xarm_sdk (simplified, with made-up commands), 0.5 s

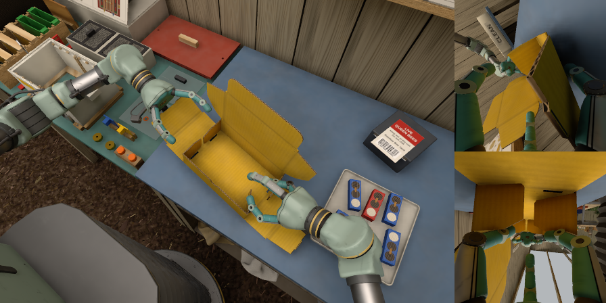R 483 -134 884, 9 92 -39, -87 27 42, 58, tips 0 -37 145, 23 23 144, -38 21 146. L 514 106 906, -12 -92 -38, 5 38 -92, 124, tips 0 69 147, 61 -36 147, -62 -35 147. Base. Camera 265 -237 1524, 35 31 -88, 58 -81 -5
right.set_servo_cartesian([482.7, -134.1, 884.2, 133.1, 55.1, -148.4])
right.set_gripper_position(350)
right.move_thumb(0.0, -36.5, 145.5)
right.move_index(22.5, 22.6, 144.0)
right.move_middle(-37.6, 21.4, 146.1)
left.set_servo_cartesian([514.1, 106.3, 905.9, -112.5, 0.1, 172.4])
left.set_gripper_position(743)
left.move_thumb(0.0, 68.7, 147.5)
left.move_index(61.3, -35.7, 146.7)
left.move_middle(-61.6, -35.0, 146.9)
base.move(0.0, 0.0, 0.0)

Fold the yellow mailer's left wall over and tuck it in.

right.set_servo_cartesian([482.3, -134.7, 872.1, 132.0, 54.4, -149.2])
right.set_gripper_position(428)
right.move_thumb(0.0, -44.0, 146.4)
right.move_index(38.4, 22.2, 146.0)
right.move_middle(-37.2, 21.0, 146.2)
left.set_servo_cartesian([517.3, 125.2, 873.4, -130.6, 0.1, 172.3])
left.set_gripper_position(643)
left.move_thumb(0.0, 64.0, 146.5)
left.move_index(55.6, -32.0, 146.8)
left.move_middle(-55.4, -31.9, 147.0)
